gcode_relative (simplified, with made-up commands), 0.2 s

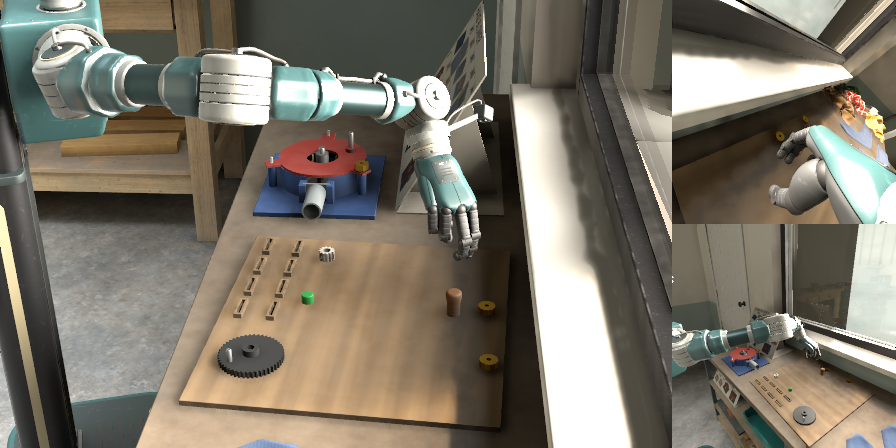R 611 -417 80, 1 1 -100, 14 -99 -1, 37, tips 14 21 124, 24 73 125, 7 73 125, -10 40 66, -22 39 60. Base. Camera 152 -1812 906, 17 86 -47, 98 -21 -3

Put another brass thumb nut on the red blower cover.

G91 G1 X8.7 Y-40.0 Z-10.6 A0.0 B-0.1 C1.7 S37.5
